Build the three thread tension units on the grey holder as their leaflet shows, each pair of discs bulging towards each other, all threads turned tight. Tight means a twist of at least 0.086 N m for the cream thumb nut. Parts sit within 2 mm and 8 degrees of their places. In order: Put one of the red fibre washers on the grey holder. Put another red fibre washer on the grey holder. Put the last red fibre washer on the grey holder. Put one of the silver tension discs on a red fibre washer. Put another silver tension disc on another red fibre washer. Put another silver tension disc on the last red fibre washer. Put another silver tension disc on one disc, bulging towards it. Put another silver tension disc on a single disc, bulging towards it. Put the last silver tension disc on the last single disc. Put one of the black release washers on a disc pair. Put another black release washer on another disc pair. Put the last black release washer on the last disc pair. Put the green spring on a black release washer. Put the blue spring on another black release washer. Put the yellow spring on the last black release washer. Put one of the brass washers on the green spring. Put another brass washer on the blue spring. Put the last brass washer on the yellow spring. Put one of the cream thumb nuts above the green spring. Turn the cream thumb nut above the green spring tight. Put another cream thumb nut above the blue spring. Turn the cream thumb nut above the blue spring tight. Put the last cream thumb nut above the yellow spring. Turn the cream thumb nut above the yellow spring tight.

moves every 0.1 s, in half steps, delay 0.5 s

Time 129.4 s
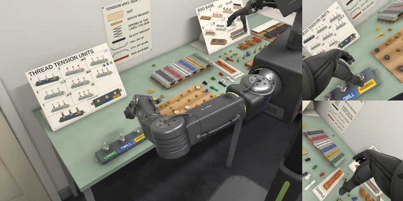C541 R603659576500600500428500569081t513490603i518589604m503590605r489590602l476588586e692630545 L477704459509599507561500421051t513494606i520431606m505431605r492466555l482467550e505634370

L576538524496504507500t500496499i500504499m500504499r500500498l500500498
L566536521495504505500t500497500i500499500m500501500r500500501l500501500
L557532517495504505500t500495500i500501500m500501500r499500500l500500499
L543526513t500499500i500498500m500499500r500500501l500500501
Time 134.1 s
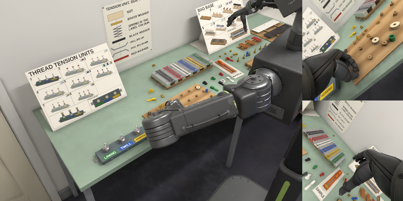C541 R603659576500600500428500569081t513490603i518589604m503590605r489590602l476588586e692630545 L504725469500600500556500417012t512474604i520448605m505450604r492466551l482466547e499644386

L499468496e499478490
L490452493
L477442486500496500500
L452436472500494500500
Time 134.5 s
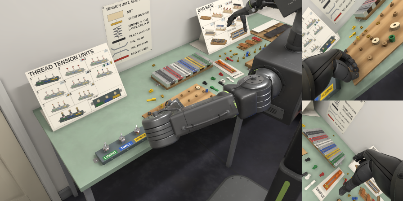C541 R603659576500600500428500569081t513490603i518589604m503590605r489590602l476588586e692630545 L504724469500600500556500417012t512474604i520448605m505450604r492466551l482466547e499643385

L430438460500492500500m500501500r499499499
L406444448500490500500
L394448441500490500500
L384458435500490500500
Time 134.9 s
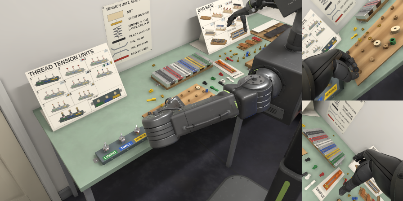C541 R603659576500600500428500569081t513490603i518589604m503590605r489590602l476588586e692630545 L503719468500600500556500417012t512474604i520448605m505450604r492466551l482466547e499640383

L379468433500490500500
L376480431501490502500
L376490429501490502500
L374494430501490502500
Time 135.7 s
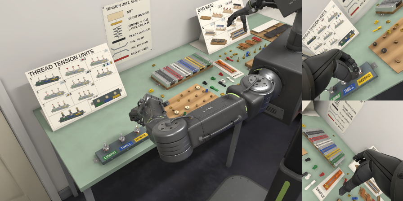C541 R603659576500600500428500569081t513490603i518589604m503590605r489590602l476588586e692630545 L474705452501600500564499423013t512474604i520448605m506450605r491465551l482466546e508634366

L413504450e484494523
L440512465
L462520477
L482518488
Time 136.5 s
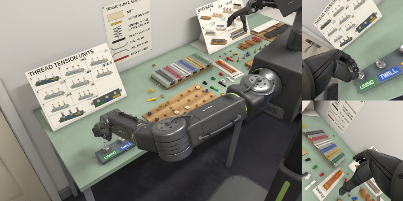C541 R603659576500600500428500569081t513490603i518589604m503590605r489590602l476588586e692629545 L441706434501600500569500427013t512474604i520448605m506450605r491465551l482466546e506634369

hold
hold
hold
L504498499
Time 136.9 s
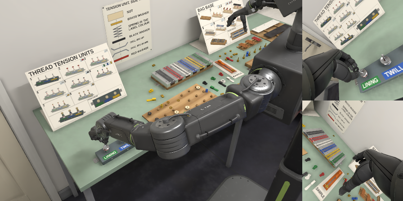C541 R603659576500600500428500569081t513490603i518589604m503590605r489590602l476588586e692629545 L440709433500600500569500427013t512474604i520448605m506450605r491465551l482466546e505634370

L504498501
hold
hold
hold
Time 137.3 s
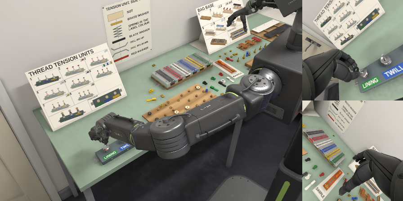C541 R603659576500600500428500569081t513490603i518589604m503590605r489590602l476588586e692629545 L440709433500600500569500427013t513474604i520448606m506450605r491465551l482466546e505634370

hold
hold
L502500499
L502502499
L502506499
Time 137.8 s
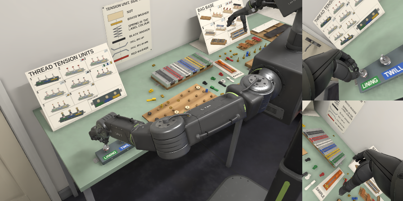C541 R603659576500600500428500569081t513490603i518589604m503590605r489590602l476588586e692629545 L440709433500600500569500427013t513474604i520448606m506450605r491465551l482466546e505634370

L502508499
L502508499
L502508499
L502510499
L504512499
L503514497t500495499
L501516498
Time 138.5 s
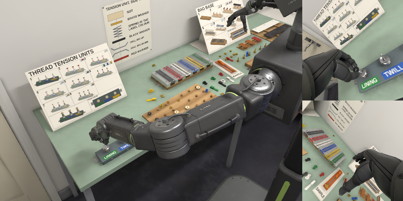C541 R603659576500600500428500569081t513490603i518589604m503590605r489590602l476588586e692629545 L440710433500600500569500427013t513474604i520448606m506450605r491465551l482466546e505634370

L501516498
L502514499
L502514499
L502512499
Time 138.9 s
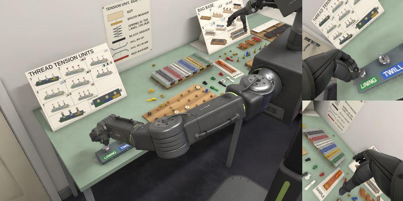C541 R603659576500600500428500569081t513490603i518589604m503590605r489590602l476588586e692629545 L440712433500600500569500427013t513474605i520448606m506450605r491465551l482466546e505635371

L502510499
hold
hold
hold
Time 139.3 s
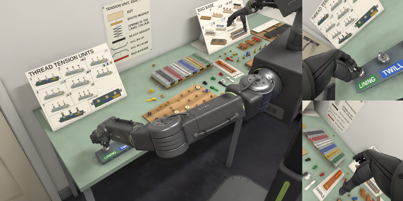C541 R603659576500600500428500569081t513490603i518589604m503590605r489590602l476588586e692629545 L440714433500600500569500427013t513474605i520448606m506450605r491465551l482466546e504636372

hold
Lt500498500i500502500
Lt501500500i500501500m500501500
Lt500501500i500499500m500499500
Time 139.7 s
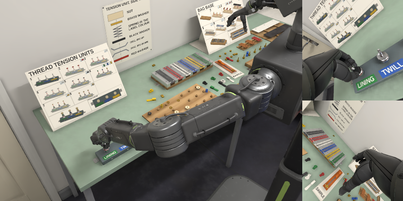C541 R603659576500600500428500569081t513490603i518589604m503590605r489590602l476588586e692629545 L440716433500600500569500427013t513474605i520448606m506450605r491465551l482466546e504636372

Lt500501500i500498500m500498500
Lt500502500i500497500m500497500
Lt500503500i500497500m500496500
Li500496500m500495500r500500501l500500501
Li500498500r500500502l500501502
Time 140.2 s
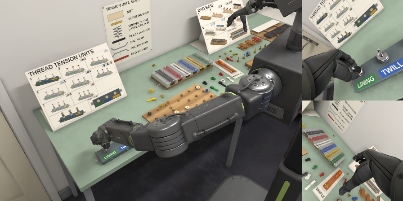C541 R603659576500600500428500569081t513490603i518589604m503590605r489590602l476588586e692629545 L440716433500600500569500427014t513475605i520448606m506450605r491465551l482466546e504636372

hold
Lr500500502l501501502
hold
Lr500500502l501500501
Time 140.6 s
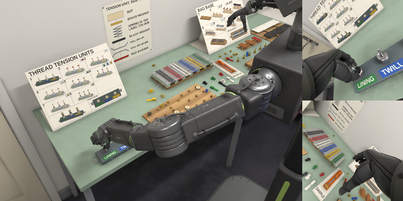C541 R603659576500600500428500569081t513490603i518589604m503590605r489590602l476588586e692629545 L440716433500600500569500427021t513478605i520444606m506445605r491465551l482466547e504636372

L502492499l500500501
L502480499
L507458504r500501501
L518434512
L540432530t500502500i500499500m500498500
L570448555500502500500
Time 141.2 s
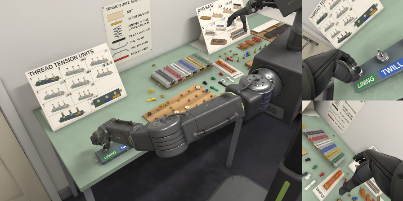C541 R603659576500600500428500569081t513490603i518589604m503590605r489590602l476588586e692629545 L440716433500600500569500427023t513478605i520443606m506443605r491465554l482467550e504636372

L597472576500506500500
L613488590500508500500
L619494595500512500500e487494518
L619498597500512500500e482494530
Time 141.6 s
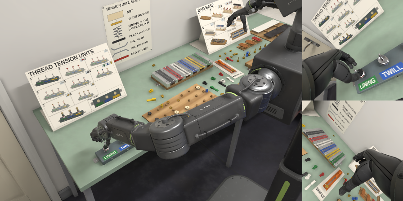C541 R603659576500600500428500569081t513490603i518589604m503590605r489590602l476588586e692629545 L442708435500600500569500427024t513479605i520443606m506443605r491466555l482467550e506634369

L621502595502512499500e477494542
L621508595501512498500
L618518593501514498500
L616532592501514498500
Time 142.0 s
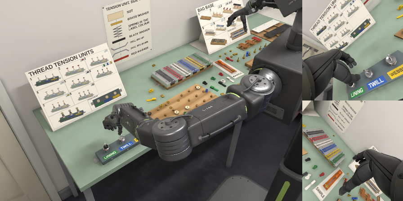C541 R603659576500600500428500569081t513490603i518589604m503590605r489590602l476588586e692630545 L457705448499600500566500425026t512480605i520442606m506441605r491466555l482467550e506634369

L608546586500512500500
L599554578502510499500
L583552564
L561544547502504499500
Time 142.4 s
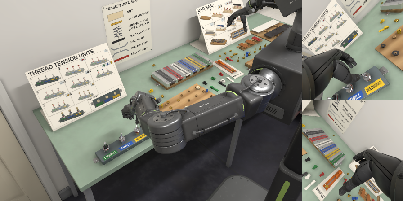C541 R603659576500600500428500569081t513490603i518589604m503590605r489590602l476588586e692630545 L475706463500600500561500421026t512480605i520442606m506441605r491466555l482467550e502633376

L542530530
hold
hold
hold
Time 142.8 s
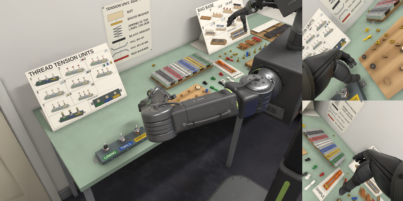C541 R603659576500600500428500569081t513490603i518589604m503590605r489590602l476588586e692630545 L490713476500600500556500417026t512480605i520442606m506441605r491466555l482467550e497637388

hold
hold
hold
hold
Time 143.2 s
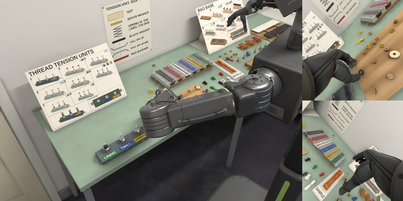C541 R603659576500600500428500569081t513490603i518589604m503590605r489590602l476588586e692629545 L495717480500600500556500417026t512480605i520442606m506441605r491466555l482467550e497640393

L499500496
Le499494502
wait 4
L499506498
L499514498
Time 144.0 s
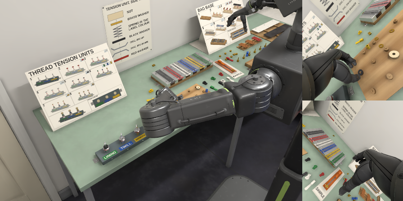C541 R603659576500600500428500569081t513490603i518589604m503590605r489590602l476588586e692630545 L495717480500600500556500417026t512480605i520442606m506441605r491466555l482467550e496640393

L499526498
L502534499
L502536499
L502530499
L501520498
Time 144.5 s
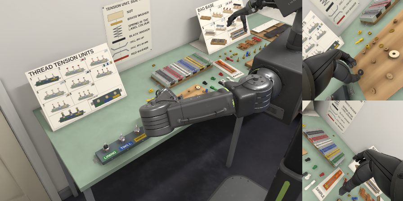C541 R603659576500600500428500569081t513490603i518589604m503590605r489590602l476588586e692630545 L495718479500600500556500417026t512480605i520442606m506441605r491466555l482467550e496640393

hold
hold
Lt500495500i500505500m500503500
Lt500493500i500507500m500505500
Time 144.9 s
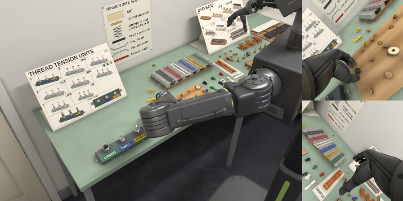C541 R603659576500600500428500569081t513490603i518589604m503590605r489590602l476588586e692630545 L495724480500600500556500417026t512480605i520442606m506441605r491466555l482467550e496643395

Li500507500m500505500
Lt500494500i500508500m500505500
Lt500499499i500503499m500505500
Lm500505500
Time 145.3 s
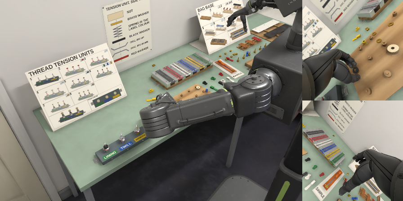C541 R603659576500600500428500569081t513490603i518589604m503590605r489590602l476588586e692630545 L495725480500600500556500417025t512480605i520443606m506442605r491466555l482467550e496644395

Lm500506500
Lt501494499i499504499m500501499
Lt501492499i499506499r500500498l501500498
Li499505499
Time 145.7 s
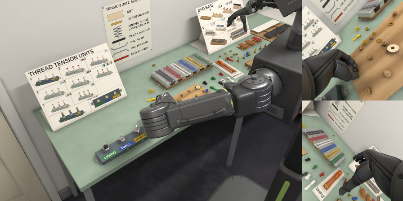C541 R603659576500600500428500569081t513490603i518589604m503590605r489590602l476588586e692630545 L495725480500600500556500417014t512475605i521449607m506448606r491466555l482467550e496644395

Lm499501499r500500497
Lm499502499l500499498
Lr500499498
hold
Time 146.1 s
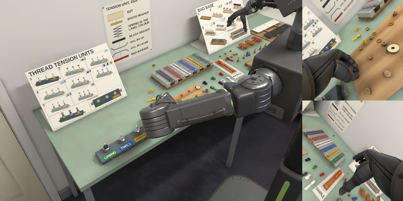C541 R603659576500600500428500569081t513490603i518589604m503590605r489590602l476588586e692630545 L495725480500600500556500417013t512475605i520450606m506450605r491466555l482467550e496644395

hold
L502496499
L502494499
L502490499
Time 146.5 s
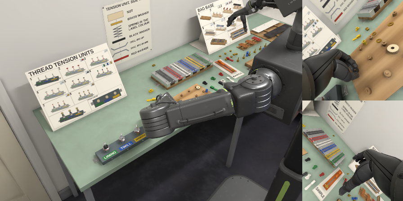C541 R603659576500600500428500569081t513490603i518589604m503590605r489590602l476588586e692630545 L495725480500600500556500417013t512475605i520450606m505450605r491466552l482466547e496644395

L499486498
L499478498
L499468496
L493452490500498500500
L480440481500496500500e502464472
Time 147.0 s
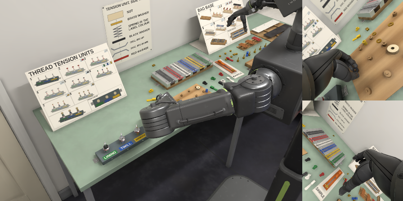C541 R603659576500600500428500569081t513490603i518589604m503590605r489590602l476588586e692630545 L495724480500600500556500417013t512475605i520450606m505450605r492466552l482466547e496643395

L460434463500494500500
L439434447500492500500
L421440429500490500500
L408448418500488500500
